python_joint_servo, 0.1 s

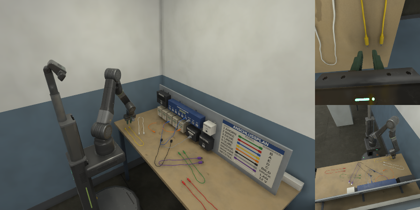R joints -36 42 102 40 27 -86, 407 271 67, 2 38 -92, -100 6 0, 23. Torso joints 545. Base. Camera -244 -1195 1053, 50 74 -45, 82 -57 -3
arm.servo_j([-0.625, 0.728, 1.787, 0.707, 0.472, -1.497])
arm.gripper.move(0.023)
torso.move(0.545)
base.move(0.000, 0.000, 0.000)

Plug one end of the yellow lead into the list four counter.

arm.servo_j([-0.620, 0.788, 1.778, 0.756, 0.437, -1.561])
